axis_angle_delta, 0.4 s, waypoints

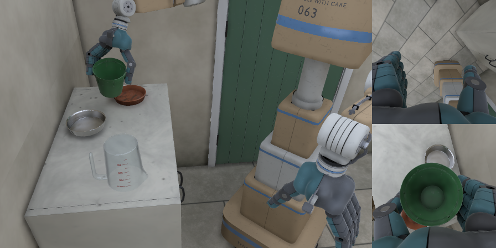R 538 -643 1064, 49 8 -87, 48 -85 19, 120, tips 0 -80 180, 43 66 183, 14 66 183, -14 66 183, -43 66 183. L 653 241 991, 0 0 -100, 0 -100 0, 156, tips 0 97 180, 43 -93 183, 14 -93 183, -14 -93 183, -43 -93 183. Camera 1211 296 1626, -63 -51 -59, -63 78 0

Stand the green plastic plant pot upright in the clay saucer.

right position: -10.2 -1.3 -2.6; rotation: 0.61 -0.54 -0.58 27.8; gripper: 10.5; thumb: 0.0 1.1 0.2; index: 0.0 -0.5 0.0; middle: 0.0 -0.5 0.0; ring: 0.0 -0.5 0.0; little: 0.0 -0.5 0.0
left position: 0.0 0.0 0.0
